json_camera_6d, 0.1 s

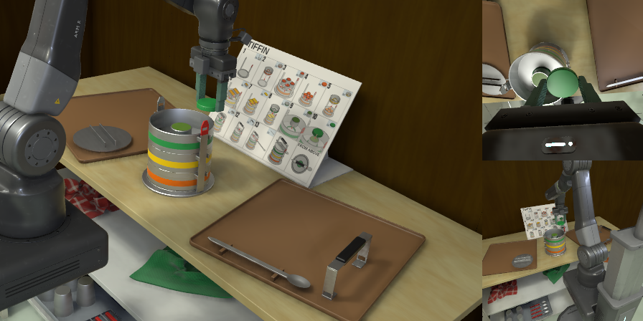R -73 -138 1486, -9 89 45, 68 39 -62, 58. Base. Camera 1552, 10 -88 -46
{"arm": {"position": [-0.073, -0.138, 1.486], "rotation": [0.727, -0.249, 0.640, 0.680, 0.389, -0.621], "gripper": 0.058}, "base": [0.000, 0.000, 0.000]}

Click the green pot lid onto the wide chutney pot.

{"arm": {"position": [-0.114, -0.146, 1.503], "rotation": [0.726, -0.247, 0.641, 0.680, 0.395, -0.618], "gripper": 0.046}, "base": [0.000, 0.000, 0.000]}
